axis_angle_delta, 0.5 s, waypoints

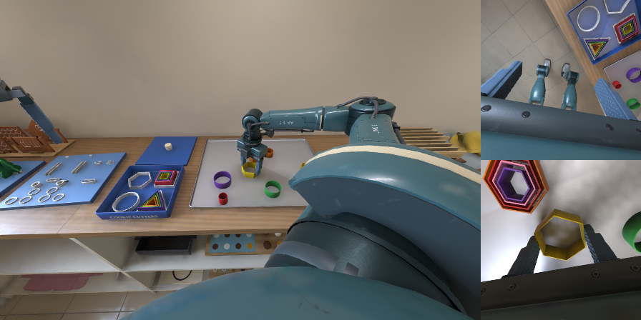R 395 -438 33, 0 0 -100, -100 -2 0, 66. L 511 57 323, 0 0 -100, 0 -100 0, 110. Base. Head -46 40. Camera 88 -61 479, 53 -55 -64, -72 -70 0

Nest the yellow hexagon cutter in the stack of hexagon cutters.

right position: 0.0 -0.1 1.3; rotation: 0.04 0.12 0.99 0.3; gripper: 6.2
left position: 0.0 0.0 0.0
base: 0.0 0.0 0.0
